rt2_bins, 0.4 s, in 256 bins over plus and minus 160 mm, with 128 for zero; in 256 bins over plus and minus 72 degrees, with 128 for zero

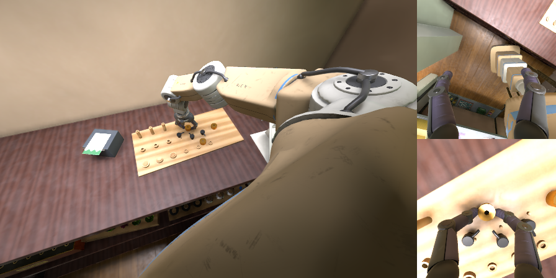R 515 -394 827, 15 -22 -96, -83 -56 0, 29, tips 0 -23 147, 0 23 147. L 355 312 1280, 0 0 -100, 0 -100 0, 126, tips 0 75 146, 0 -74 147. Base. Head -48 53. Camera 66 -55 1468, 40 -44 -80, -74 -67 0

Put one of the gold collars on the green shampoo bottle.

0 128 128 128 128 128 128 234 128 143 120 128 105 115 128 128 128 128 128 128 0 128 128 128 128 128 128 128 128 128 128 128
